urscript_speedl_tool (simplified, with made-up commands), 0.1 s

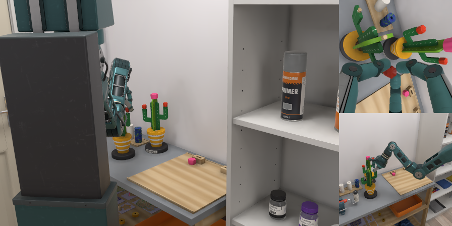R -197 477 1640, 30 77 56, 95 -30 -10, 14, tips 0 -18 152, 9 5 148, -16 9 152. Base. Camera 724, -1 30 95, 100 3 0

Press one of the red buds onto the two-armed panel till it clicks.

speedl(in_tool([-0.014, -0.008, 0.019, 0.00, 0.00, 0.00]), a=5)
rq_move(255)
set_thumb([0.000, 0.010, -0.005])
set_index([-0.016, -0.011, -0.010])
set_middle([0.019, -0.010, -0.014])
set_base([0.000, 0.000, 0.00])
